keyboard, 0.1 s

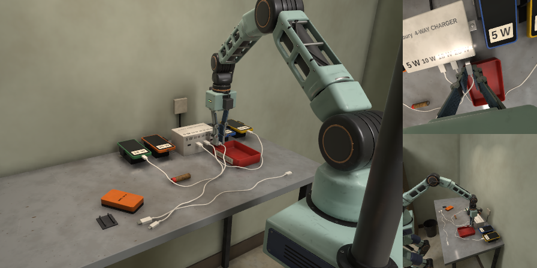R 77 456 1140, 0 100 1, 82 0 57, 15. Base. Camera 1316, 1 36 93, 100 -3 0

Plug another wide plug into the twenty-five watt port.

> a3 w4 x15
